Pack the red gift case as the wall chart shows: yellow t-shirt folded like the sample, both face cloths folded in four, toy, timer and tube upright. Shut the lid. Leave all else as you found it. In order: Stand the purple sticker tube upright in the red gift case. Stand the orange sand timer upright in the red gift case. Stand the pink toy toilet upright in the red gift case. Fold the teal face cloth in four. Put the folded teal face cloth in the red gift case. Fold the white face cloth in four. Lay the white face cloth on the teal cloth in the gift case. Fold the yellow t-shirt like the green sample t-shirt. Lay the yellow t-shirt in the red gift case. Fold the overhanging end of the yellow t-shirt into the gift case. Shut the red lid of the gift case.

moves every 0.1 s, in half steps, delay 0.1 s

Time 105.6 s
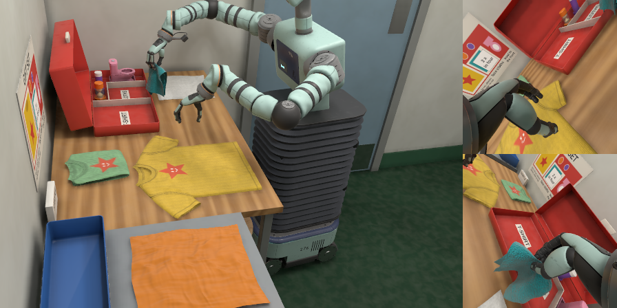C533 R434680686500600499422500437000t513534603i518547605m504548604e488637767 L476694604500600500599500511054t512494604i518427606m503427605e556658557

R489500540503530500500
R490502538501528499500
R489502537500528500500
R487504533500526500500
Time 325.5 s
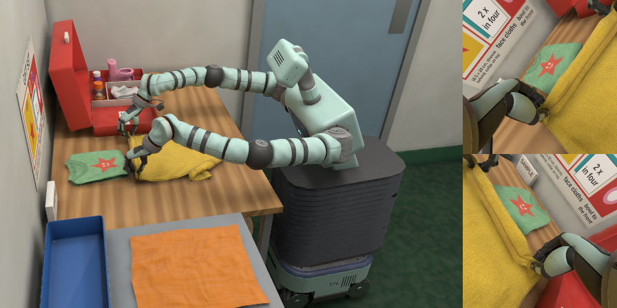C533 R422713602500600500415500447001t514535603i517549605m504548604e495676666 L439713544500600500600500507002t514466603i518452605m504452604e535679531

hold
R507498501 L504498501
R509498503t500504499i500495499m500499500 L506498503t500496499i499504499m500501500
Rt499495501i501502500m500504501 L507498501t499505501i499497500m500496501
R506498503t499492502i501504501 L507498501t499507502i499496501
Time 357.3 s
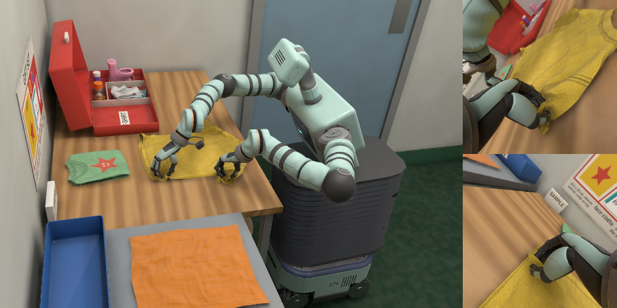C533 R462719551503599490409498459013t514530601i517553604m504558604e506673637 L514719555500600500590500456014t514470602i518444604m503442604e587675492

R506500506t500504500m500496500 L499500504t500497499i500505499m500504500
R506500506i500497499 L499500504t500497500i499504500
R506498506t500504499i500497499m500496500 L499500504t500497500i499504500m500502500
R506498506t500504499i500496499m500496500 Lt500497500i500504500m500502500
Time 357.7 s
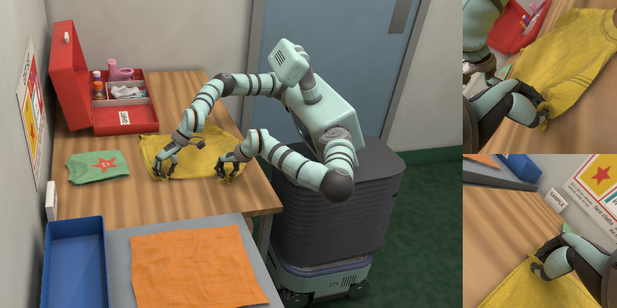C533 R463719552503599490409498459006t514533602i517550603m504554604e506672638 L513719555500600500590500456007t514467602i517449603m503446603e586675492

R506500506 L499500501t500497499i500504499m500503500
R506500506t500503499m500497500 L497500503t500497499i500504499
R504498504t500503499i500498500 Lt500497499m500502500
Ri500497500 Lm500502500
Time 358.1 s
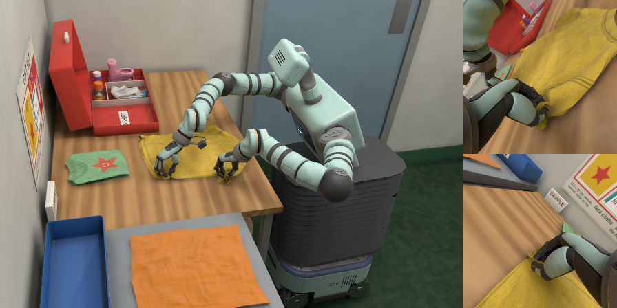C533 R463719552503599490409498459002t514535601i517548603m504551604e505672639 L512719555500600500590500456003t514466601i517451603m503449603e585675492

Rt500504499m500498500 Lt500496499
Ri500497499m500498500 Li500503499
Rt500505499i500496499m500498500
Rm500498500 Lt500496499i500504499m500502500
Rm500498500
Rt500506498i500495498
Rm500497500 Lt500495498
Li500505499
hold
Rt500506498i499494498 Lm500502500
hold
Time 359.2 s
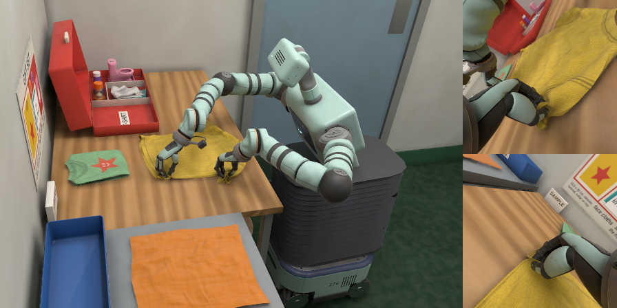C533 R463719552503599490409499459000t514536602i517547604m504547604e505672639 L512719555500600500590500456001t514465602i518452604m503451604e585675492

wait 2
R501498504499500499500 L501496501
R501496504496500499500 L501492501
R500492506491500497500 L503484503t500494498
R500486506487500496500 L503474506
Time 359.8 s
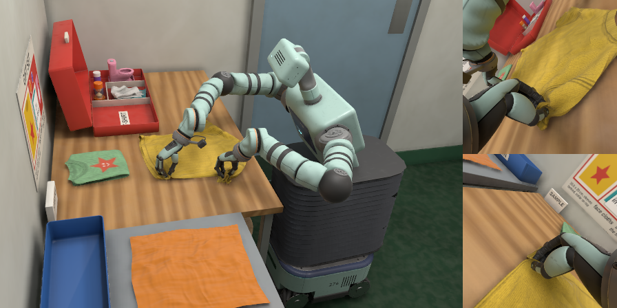C533 R463718552504599487409498459000t514536602i517548604m504547604e504672640 L512717555500600500590500456001t513465602i518452604m503452604e585674492

R500484508484500496500 L501470507m500502499
R499484510484500496500 L501470507i499505498
R497484509484500496500 L500472508
R497486509484500496500m500499499 L500472511
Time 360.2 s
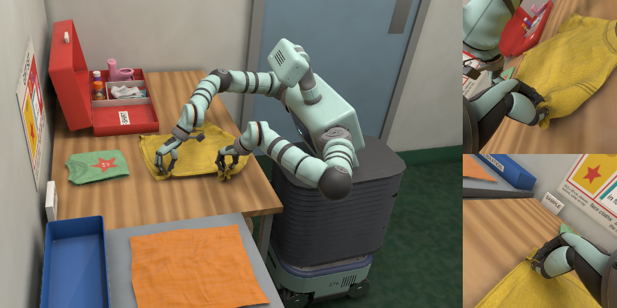C533 R463715553507597475409496459000t513536602i517547604m504547604e502671646 L512712556500600500590500456001t513465602i517452604m503452604e584673493

R499484513483500494500 L499472516t501494498
R499484516483500494500 L496472518
R499486516482500496500t501507498 L493472524e473488510
R499486516480500494500 L494474528
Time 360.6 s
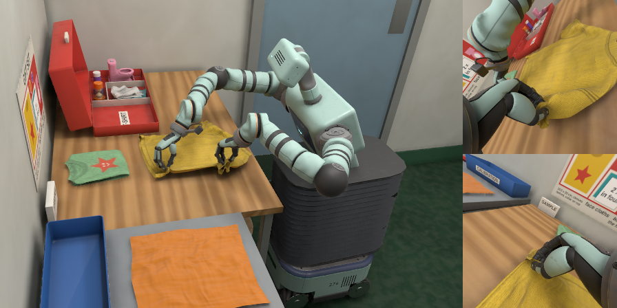C533 R462713555511592463408494460000t513536602i517548604m504547603e499672654 L511706560500600500590500456000t513465602i517452604m503452604e581670495

R499486518482500493500 L495474531
R497490520482500493500i500493498 L492480531
R494488520480500494500m500498500 L490480533
R496490521480500494500 L492480537
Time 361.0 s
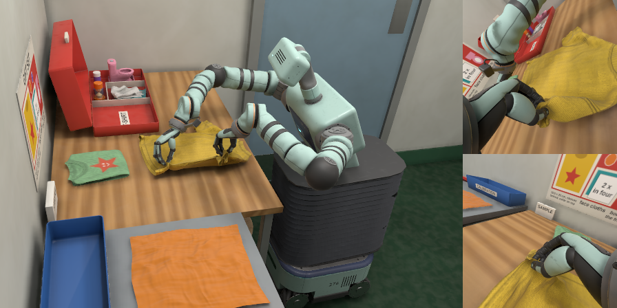C533 R461710558515585450408493461000t514536603i518548605m504547604e496674662 L509701567500600500590500456000t513465602i517452604m503452604e574668498

R497490523479500493500t500508497 L492482540
R497492523479500493500i499493497m500498499 L492486540
R496494521480500494500e492518531 L492490537
R497496520480500494500 L492494534
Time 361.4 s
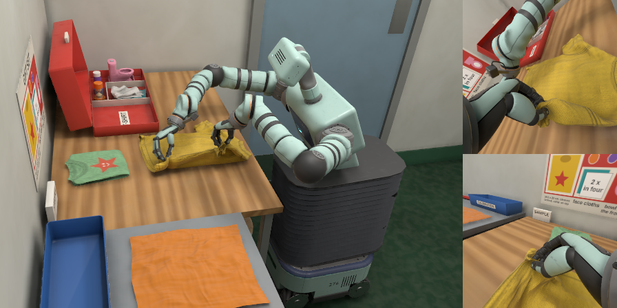C533 R460708562518576437408491462000t513536603i517547604m504546604e495677671 L507699575500600500590500456000t513465602i517452604m503452604e566667502

R497500517480500494500i500492498 L492498531
R497498517482500496500 L493500530
R500498517482498496500 L496502530
R499500516483498494500m500498500 L494504528
